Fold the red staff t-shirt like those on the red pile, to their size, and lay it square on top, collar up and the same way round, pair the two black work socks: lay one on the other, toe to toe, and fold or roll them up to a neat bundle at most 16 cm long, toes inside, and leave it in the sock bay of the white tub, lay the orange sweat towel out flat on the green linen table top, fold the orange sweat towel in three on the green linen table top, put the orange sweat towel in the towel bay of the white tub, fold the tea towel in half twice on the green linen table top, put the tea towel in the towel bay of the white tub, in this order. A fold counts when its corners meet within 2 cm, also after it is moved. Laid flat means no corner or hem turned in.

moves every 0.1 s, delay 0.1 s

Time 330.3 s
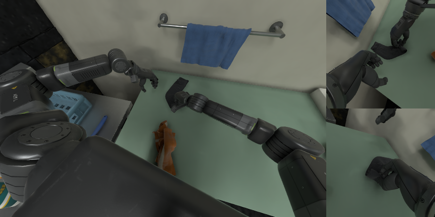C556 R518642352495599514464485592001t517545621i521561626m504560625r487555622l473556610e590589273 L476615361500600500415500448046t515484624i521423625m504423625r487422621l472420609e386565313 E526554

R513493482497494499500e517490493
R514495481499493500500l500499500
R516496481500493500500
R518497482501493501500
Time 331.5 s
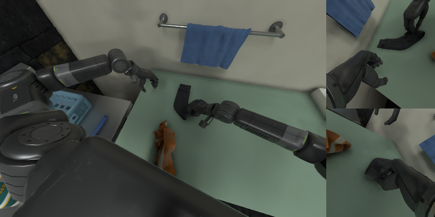C556 R535640333492599512442486580000t517545621i520562626m503559625r487554621l473555610e612580257 L475615361500600500415500448046t515484624i521423625m504423625r487422621l472420609e386565313 E526554

R519499483499494500500e514487485
R518499485500494500500e512487486
R517499486500494500500
R513499490
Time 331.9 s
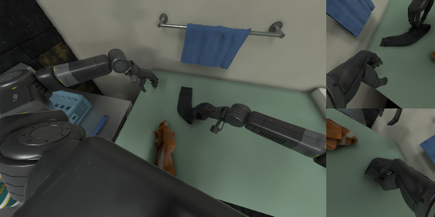C556 R543640327491599511435486575000t517545621i520562626m503559625r487554621l473555610e617575252 L475615361500600500415500448046t515484624i521423625m504423625r487422621l472420609e386565313 E526554

R509499493500497500500
hold
hold
hold
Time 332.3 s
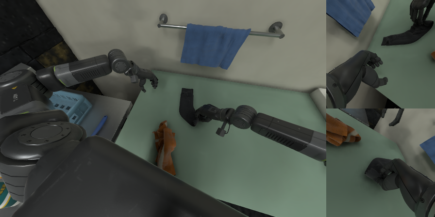C556 R546640325491599511432486572000t518545621i520562626m503559625r487554621l473555610e619572249 L475615362500600500415500448046t515484624i521423625m504423625r487422621l472420609e386565313 E526554

hold
R499498500499501500500
R497497501
R494495503498503498500
R491493505497504497500
R489492507496506497500
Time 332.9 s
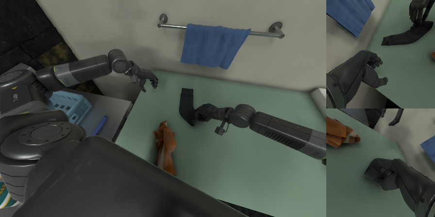C556 R545639325492599509433488574000t518545621i520562626m503559625r487554621l473555610e618572251 L475615362500600500415500448046t515484624i521423625m504423625r487422621l472420609e386565313 E526554

R488491509496506497500
R488491509496506497500
R489490509496506496500r500499500
R489490510496508497500
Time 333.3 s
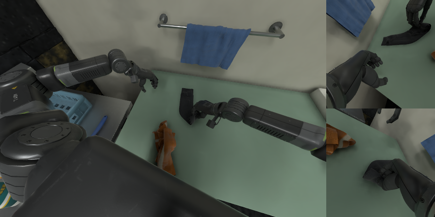C556 R541636328496600504439495579000t517545621i520562626m503559625r487554621l473555610e615572257 L475615361500600500415500448046t515484624i521423625m504423625r487422621l472420609e386565313 E526554

R489489510496509497500
R489489510497509498500
R489488511497509498500
R490490512496509497500
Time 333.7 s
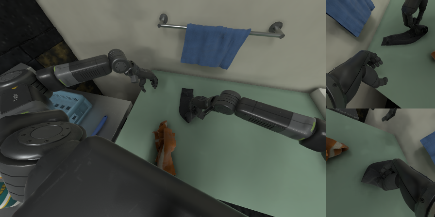C556 R537633332500600499447501585000t517545621i520561626m503559625r487553621l473555610e610571264 L475615361500600500415500448046t515484624i521423625m504423625r487422621l472420609e386565313 E526554

R491491512496510497500
R493495512496510498500
R495497513496510498500e484494517
R497502513495510498500
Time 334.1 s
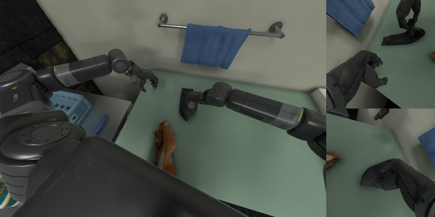C556 R533630337503600493460508591000t517545621i521561626m503559625r487553621l473555610e604569271 L475615361500600500415500448046t515484624i521423625m504423625r487422621l472420609e386565313 E526554

R497505514495510498500
R498508515495511499500
R499508515495511499500
R500509514496510499500
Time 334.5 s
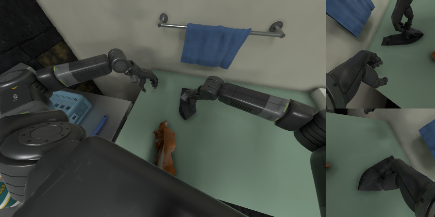C556 R531631343504599486473515595000t517545621i521561626m503559625r487553621l473555610e597568276 L475615361500600500415500448046t515484624i521423625m504423625r487422621l472420609e386565313 E526554

R500509514496510499500
R500510514495510499500
R500509513495511499500
R501509512496510499500
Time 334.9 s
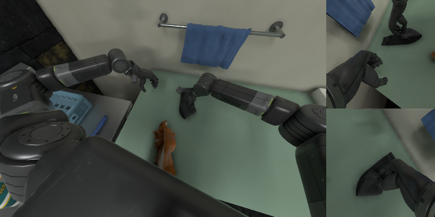C556 R531635348503598478486522597000t517545621i521561626m503559625r487553621l473555610e590570281 L476615361500600500415500448046t515484624i521423625m504423625r487422621l472420609e386565313 E526554

R501508510497509499500
R501506507498506500500
R501504504498504500500
R501501501499502500500
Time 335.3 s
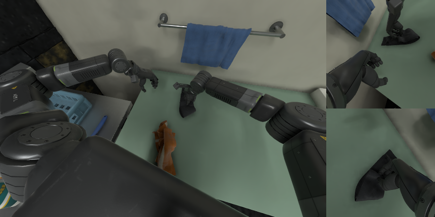C556 R531639352501596473498527596000t516545621i521561626m503559625r487553621l473555610e585572283 L476615361500600500415500448046t515484624i521423625m504423625r487422621l472420609e386565313 E526554

hold
hold
R501499499
hold
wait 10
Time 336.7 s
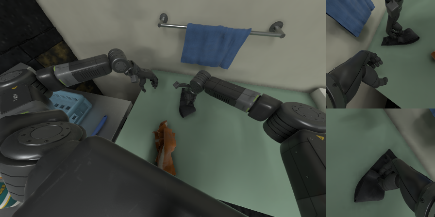C556 R532640353500596472499528596000t516545621i521561626m503559625r487553621l473555610e584572284 L476615361500600500415500448046t515484624i521423625m504423625r487422621l472420609e386565313 E526554

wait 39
R500499499501500500500
R500499500t502517492i500483494m501492497
R499500501502500500500t501513494i500486495m501494497
R499500503503500500500t501511496i499487496m501494498
R499500504504500500500t500507498i499490497m501495499r500502500l500502500
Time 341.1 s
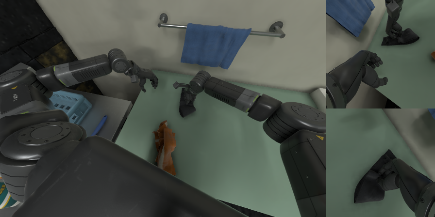C556 R531640354500597474500526597001t517544621i522561626m504559625r487553621l473555610e584572284 L476615361500600500415500448046t515484624i521423625m504423625r487422621l472420609e386565313 E526554

R499500505504500500500t499496501i499496498m500499499r500505500l500505500
R499500505504500500500t498489502i500501499m500503499r500508500l501505499
R499500505504500500500i500501500m500501500r500505500l500505500
R500501506506500500500t499487502i500506501m500506501r500507500l500507500
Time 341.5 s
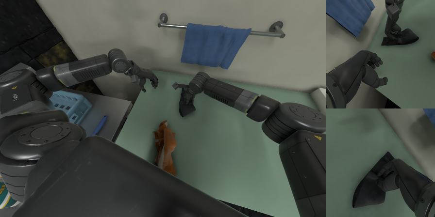C556 R531640356501598479500521598009t515537623i521560625m504560625r487560621l473560609e583573284 L476615361500600500415500448046t515484624i521423625m504423625r487422621l472420609e386565313 E526554

R500501506508500500500t500493501i500503500m500503500r500504500l499505500
R501501507510500500500t500494500i500505500m500506500r500506500l499507500e504501498
R501500508511500501500t500499500i500501500m500501500r500502500l500502500e504501498 Le499496500
R501499511511500501500t500496500i500505500m500505500r500505500l500506500
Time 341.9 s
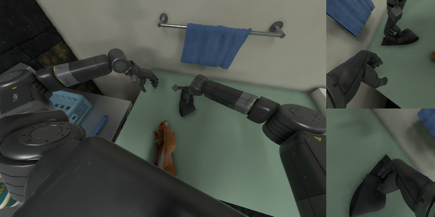C556 R531641360500599489499511599023t515527624i521565625m504566625r487566621l472568609e584574283 L476615361500600500415500448046t515484624i521423625m504423625r487422621l472420609e386565313 E526554

R501498512511500500500t500498500i500502500m500502500r500502500l500502500
R500496508508500500500t500494500i500506500m500506500r500506500l500506500
R500492503506500500500t501497500i500502500m500502500r500502500l500502500
R501485500t501493500i500505500m500505500r500505500l500505500
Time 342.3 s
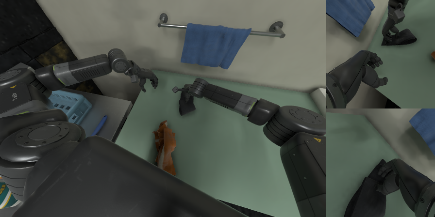C556 R531640364500600501499499600033t515523625i521570625m504570625r487571621l472573609e585575283 L476615361500600500415500448046t515484624i521423625m504423625r487422621l472420609e386564313 E526554

R501481497502499500500t500498500i500502500m500502500r500502500l500502500
R501481493502496500500t500497500i500504500m500504500r500504500l500504500
R501484490502493500500t500499500m500502500
R502486485502491500500t500498500i500503500m500503500r500503500l500503500
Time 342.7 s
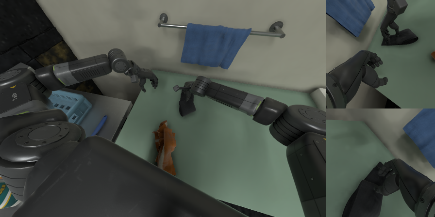C556 R531635363500600504497496600039t515519625i521573625m504573625r487574621l472576609e588573282 L476615361500600500415500448046t515484624i521423625m504423625r487422621l472420609e386564313 E526554

R502488481502490501500
R503491478502491501500i500502500m500502500r500502500l500502500
R503493479502492500500t500499500e517495489
R502495483501494500500e513494492
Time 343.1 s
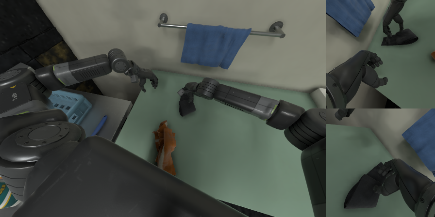C556 R532630356499600508484492598044t515517625i521576625m504577625r487577621l472579609e595571278 L476615361500600500415500448046t515484624i521423625m504423625r487422621l472420609e386564313 E526554

R501496488501496500500
R501499493
R501499496500499500500
hold
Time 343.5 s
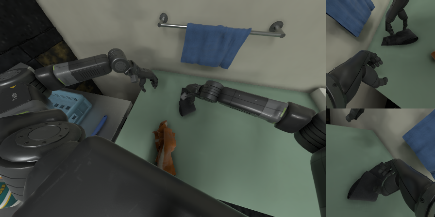C556 R532629353498600509479491597045t515517625i521577625m504577626r487578621l472580609e599569275 L475615361500600500415500448046t515484624i521423625m504423625r487422621l472420609e386564313 E526554

R500499499
hold
R500500497501499500500
R501502493501498501500
R502506487502495501500t500499500i500501500m500501500l500501500
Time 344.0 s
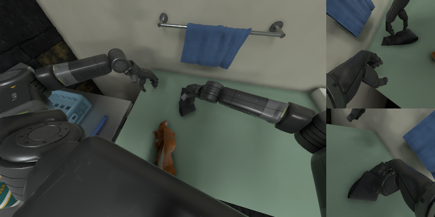C556 R532630352498600509478491597045t515517625i521577625m504577626r487578621l472580609e599569275 L475615361500600500415500448046t515484624i521423625m504423625r487422621l472420609e386564313 E526554

R503509480503492501500
R503511476504490501500r500501500
R503512474504489502500
R502511477504490502500
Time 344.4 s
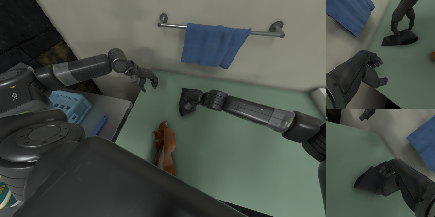C556 R532633345496599513468487594047t515516625i521578625m504578626r487578621l472580609e604572270 L475615361500600500415500448046t515484624i521423625m504423625r487422621l472420609e386564313 E526554

R502508482503492501500
R501509489
R500512495501498500500e500505497
R500516498
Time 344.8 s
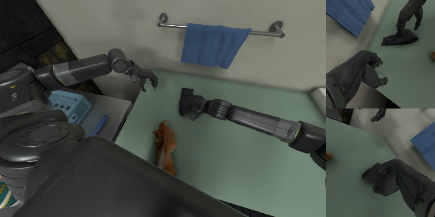C556 R533637340493599516460483590047t515516625i521578625m504578626r487578621l472580609e608575264 L475615361500600500415500448046t515484624i521423625m504423625r487422621l472420609e386564313 E526554

R501516499
R501513499
R501508499
R501505499
